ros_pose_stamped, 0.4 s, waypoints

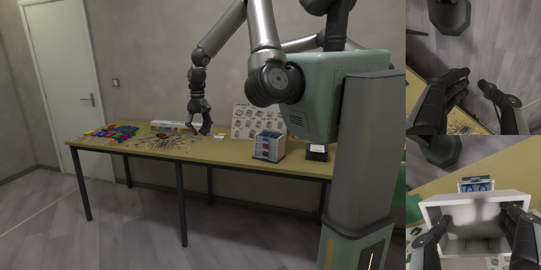R 626 -233 335, -4 -3 -100, 88 47 -5, 94, tips 0 -54 148, 23 58 148, 0 58 148, -23 58 148. L 398 333 334, 0 1 -100, -1 100 1, 15, tips 0 17 144, 23 -15 146, 0 -16 146, -23 -15 146. Base. Camera -530 708 659, 87 -37 -32, -40 -91 -4
right_pose: {position: {x: 0.6258, y: -0.2328, z: 0.3350}, orientation: {x: -0.514, y: -0.857, z: 0.023, w: 0.009}}
right_gripper: {position: 0.0938}
right_thumb: {thumb_x: 0.0000, thumb_y: -0.0539, thumb_z: 0.1478}
right_index: {index_x: 0.0230, index_y: 0.0577, index_z: 0.1481}
right_middle: {middle_x: 0.0000, middle_y: 0.0576, middle_z: 0.1482}
right_ring: {ring_x: -0.0230, ring_y: 0.0581, ring_z: 0.1485}
left_pose: {position: {x: 0.3982, y: 0.3328, z: 0.3340}, orientation: {x: -0.006, y: 1.000, z: 0.004, w: 0.003}}
left_gripper: {position: 0.0154}
left_thumb: {thumb_x: 0.0000, thumb_y: 0.0175, thumb_z: 0.1444}
left_index: {index_x: 0.0230, index_y: -0.0152, index_z: 0.1463}
left_middle: {middle_x: 0.0000, middle_y: -0.0156, middle_z: 0.1462}
left_ring: {ring_x: -0.0230, ring_y: -0.0153, ring_z: 0.1463}
base: {forward: 0.0000, left: 0.0000, turn_left: 0.000}

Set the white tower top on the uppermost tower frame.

right_pose: {position: {x: 0.6251, y: -0.2335, z: 0.3034}, orientation: {x: -0.514, y: -0.857, z: 0.026, w: 0.011}}
right_gripper: {position: 0.1123}
right_thumb: {thumb_x: 0.0000, thumb_y: -0.0660, thumb_z: 0.1449}
right_index: {index_x: 0.0230, index_y: 0.0641, index_z: 0.1464}
right_middle: {middle_x: 0.0000, middle_y: 0.0640, middle_z: 0.1464}
right_ring: {ring_x: -0.0230, ring_y: 0.0649, ring_z: 0.1473}
left_pose: {position: {x: 0.3982, y: 0.3326, z: 0.3341}, orientation: {x: -0.006, y: 1.000, z: 0.004, w: 0.003}}
left_gripper: {position: 0.0160}
left_thumb: {thumb_x: 0.0000, thumb_y: 0.0185, thumb_z: 0.1442}
left_index: {index_x: 0.0230, index_y: -0.0153, index_z: 0.1463}
left_middle: {middle_x: 0.0000, middle_y: -0.0157, middle_z: 0.1461}
left_ring: {ring_x: -0.0230, ring_y: -0.0161, ring_z: 0.1464}
base: {forward: -0.0001, left: 0.0002, turn_left: 0.000}
